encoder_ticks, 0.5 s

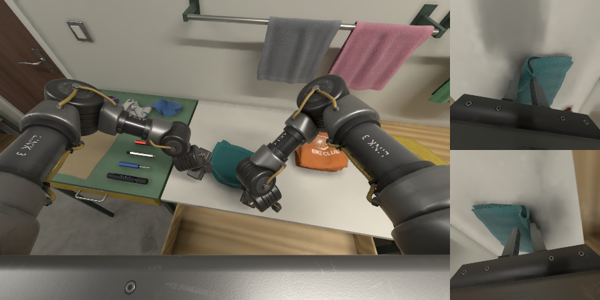R joints 83 -1 -133 121 -68 -56 149, 410 -89 908, 49 9 -86, -81 42 -41, 22. L joints 81 16 -120 106 -44 -36 52, 495 70 908, 36 -21 -91, 80 -42 42, 23. Torso joints 871. Base. Head 0 54. Camera 123 -1 1557, 58 0 -81, 0 -100 0
2991,2038,534,3426,1271,1414,3744,22,2975,2233,684,3253,1546,1635,2639,23,871,0,0,2048,2048,2667

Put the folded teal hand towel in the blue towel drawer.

3044,2242,656,3404,1432,1624,3260,28,3021,2205,742,3223,1406,1773,2864,30,870,0,0,2048,2048,2667
